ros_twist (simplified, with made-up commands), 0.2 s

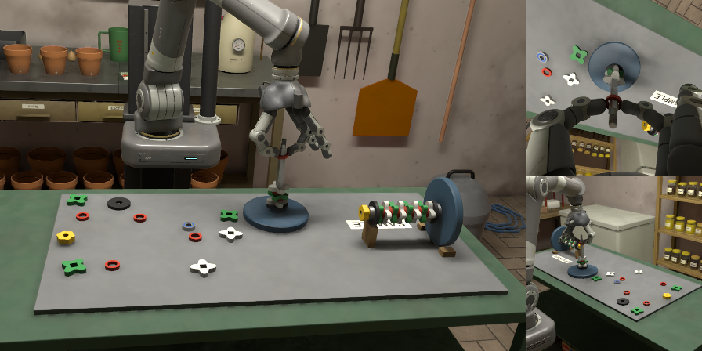R 543 278 179, 14 5 -99, -34 94 0, 22, tips 0 -25 157, 30 113 167, 0 20 159, -30 105 171. Base. Camera 1807 -28 713, -89 19 -41, 16 98 9

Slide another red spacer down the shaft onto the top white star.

twist: {linear: {x: 0.001, y: 0.003, z: -0.113}, angular: {x: 0.23, y: -0.67, z: 0.00}}
gripper: {position: 0.007}
thumb: {thumb_x: 0.000, thumb_y: 0.000, thumb_z: 0.000}
index: {index_x: 0.000, index_y: 0.000, index_z: 0.000}
middle: {middle_x: 0.000, middle_y: 0.000, middle_z: 0.000}
ring: {ring_x: 0.000, ring_y: 0.006, ring_z: 0.000}
cmd_vel: {linear: {x: 0.000, y: 0.000}, angular: {z: 0.00}}
